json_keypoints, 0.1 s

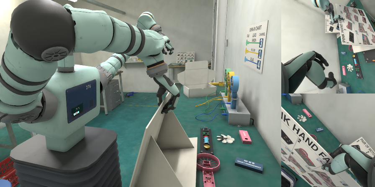R 441 -34 284, -34 1 -94, 94 -2 -34, 0, tips 12 31 104, 18 40 105, 2 41 104. L 404 305 433, 30 30 -91, -70 71 0, 13, tips 14 -22 90, 14 -57 92, 6 -37 62. Base. Camera 553 -542 485, -33 91 -27, 94 32 -7
{"right": {"points": [481.6, -35.4, 396.7, 431.5, -33.6, 287.2, 450.3, -34.1, 280.4], "thumb": [12.1, 30.8, 103.9], "index": [18.0, 39.7, 104.7], "middle": [1.7, 40.8, 103.8]}, "left": {"points": [367.6, 269.2, 541.7, 392.3, 316.8, 433.1, 415.2, 293.5, 433.0], "thumb": [14.3, -21.5, 90.2], "index": [14.5, -56.8, 91.9], "middle": [5.6, -36.7, 62.1]}, "base": [0.0, 0.0, 0.000]}

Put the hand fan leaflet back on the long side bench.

{"right": {"points": [464.8, -34.9, 412.2, 414.1, -33.3, 303.0, 432.9, -33.8, 296.1], "thumb": [16.8, 63.2, 86.1], "index": [14.1, 17.2, 90.9], "middle": [4.3, 32.4, 99.0]}, "left": {"points": [367.6, 269.1, 541.7, 392.1, 316.9, 433.1, 415.3, 293.3, 433.0], "thumb": [13.7, -21.6, 90.2], "index": [14.5, -56.8, 91.8], "middle": [5.6, -36.7, 62.2]}, "base": [0.0, -0.1, 0.000]}
